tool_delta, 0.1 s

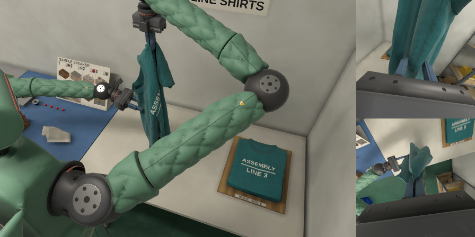R -102 517 889, 0 100 0, 91 0 -42, 3. L -170 852 916, 93 17 -34, -34 0 -94, 35. Base. Camera 2059, 0 72 70, 100 0 0

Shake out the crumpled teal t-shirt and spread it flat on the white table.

R500500500500500500497 L501500500500500500490 B500500500
